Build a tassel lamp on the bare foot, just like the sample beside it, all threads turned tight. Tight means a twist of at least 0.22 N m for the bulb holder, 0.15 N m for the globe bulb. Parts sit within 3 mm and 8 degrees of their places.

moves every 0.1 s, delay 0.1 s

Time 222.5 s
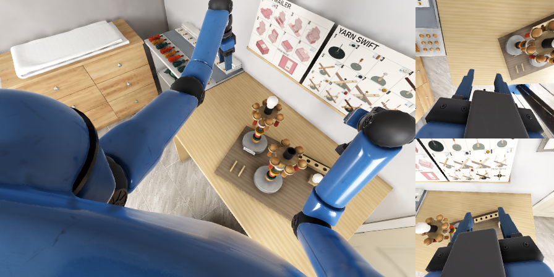C558 R625612334547569555576500435059e577639264 L521624422516598507539500408048e486594347

R533526501490500507500
R520543497490500508500
R509552494490499508500
R503553494490498508500
R501553494490499508500
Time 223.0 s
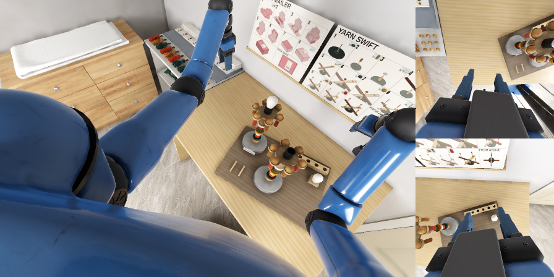C558 R636638333533586539577499436059e581639261 L521624422516598507539500408048e486594347

R502553494491499507500
R502553494491498507500
R502553493490498508500
R502553493490499508500
R503552494490499508500
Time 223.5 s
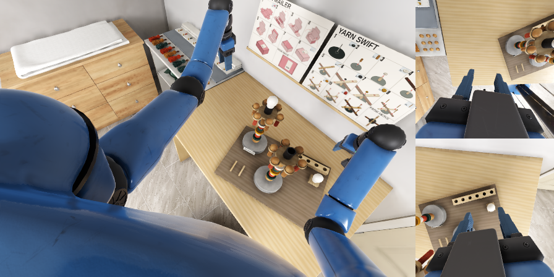C558 R637668330519596523579499438059e581641257 L521624422516599507539500408048e486594347

R502552494490498508500
R502552494491498507500
R502552493491499507500
R503549493491499507500
R502541495492498506500
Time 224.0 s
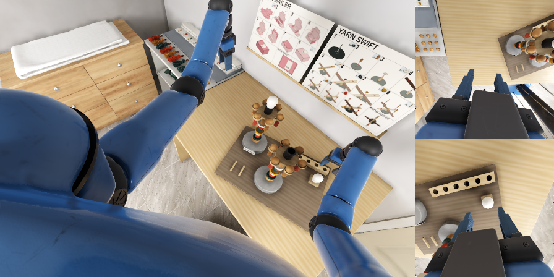C558 R638696326504600505580500441059e585638260 L521624422516598507539500408048e486594347

R501532496494499505500
R500521497496500503500
R500512498498500502500
hold
R500500499
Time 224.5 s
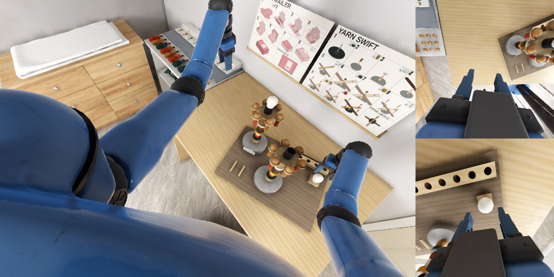C558 R638704325500600500581500441059e589634264 L521624422516599507539500408048e486594347

hold
hold
R500500500
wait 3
R500508500
R501517500
